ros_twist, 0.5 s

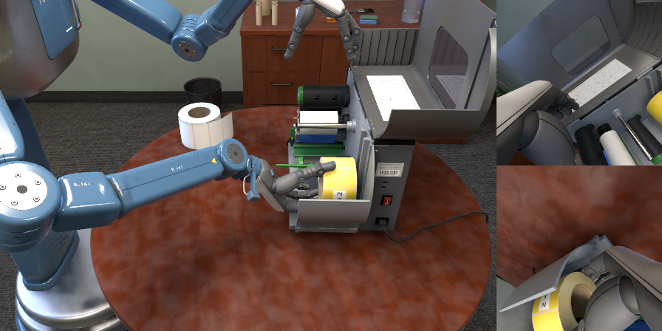R 858 -218 138, 97 25 1, -3 17 -98, 124, tips 21 -4 178, 30 141 179, 5 141 179, -18 137 173, -39 138 151. L 849 35 386, 0 0 -100, -100 0 0, 136, tips 21 15 175, 30 -148 177, 6 -149 178, -18 -150 173, -40 -147 146. Camera 736 -1043 822, -7 80 -60, 100 6 -3

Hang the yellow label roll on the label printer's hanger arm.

right_twist: {linear: {x: 0.000, y: 0.000, z: 0.000}, angular: {x: 0.00, y: 0.00, z: 0.00}}
right_gripper: {position: 0.129}
right_thumb: {thumb_x: 0.002, thumb_y: -0.026, thumb_z: -0.003}
right_index: {index_x: 0.002, index_y: 0.019, index_z: -0.003}
right_middle: {middle_x: -0.001, middle_y: 0.017, middle_z: 0.000}
right_ring: {ring_x: -0.003, ring_y: 0.011, ring_z: 0.000}
right_little: {little_x: 0.000, little_y: 0.006, little_z: -0.004}
left_twist: {linear: {x: 0.000, y: 0.000, z: 0.000}, angular: {x: 0.00, y: 0.00, z: 0.00}}
left_gripper: {position: 0.136}
left_thumb: {thumb_x: 0.000, thumb_y: 0.000, thumb_z: 0.000}
left_index: {index_x: 0.000, index_y: 0.000, index_z: 0.000}
left_middle: {middle_x: 0.000, middle_y: 0.000, middle_z: 0.000}
left_ring: {ring_x: 0.000, ring_y: 0.000, ring_z: 0.000}
left_little: {little_x: 0.000, little_y: 0.000, little_z: 0.000}
